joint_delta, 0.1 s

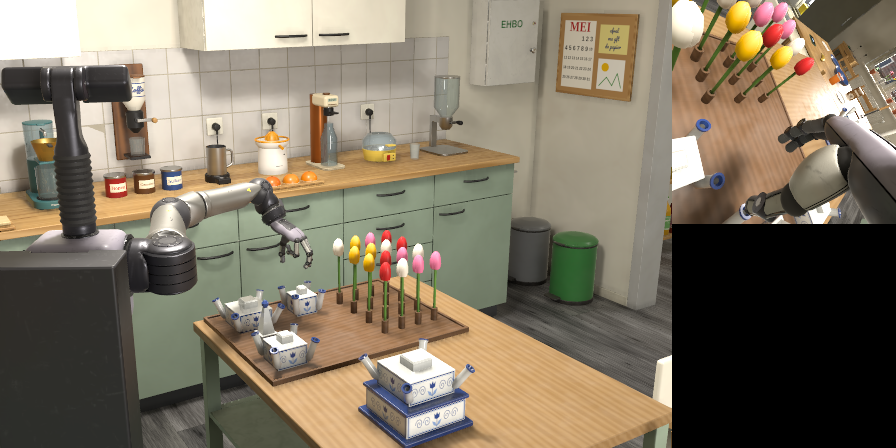R joints 94 -16 -87 60 50 -82 79, 539 -382 176, 0 1 -100, -51 -86 -1, 62, tips 13 2 105, 20 77 105, 5 77 105, -9 34 55. Torso joints 823. Base. Camera -1342 -463 833, 96 -1 -28, -2 -100 -1

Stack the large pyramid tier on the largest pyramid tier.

R479551511330507332755499t500499500i500500500m500500500r500500500 B500500500
